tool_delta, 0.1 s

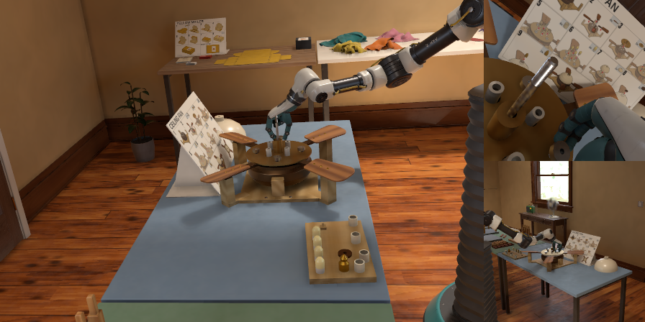R 79 623 1716, 0 100 0, -98 0 21, 18, tips 14 31 124, 24 64 125, 6 64 125, -10 42 56, -22 42 51. Base. Camera 1524, -4 38 92, 100 9 0

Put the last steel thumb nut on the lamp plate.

R501500505500500500485t502512497i499494498m500494498r500500500l501500500 B500500500
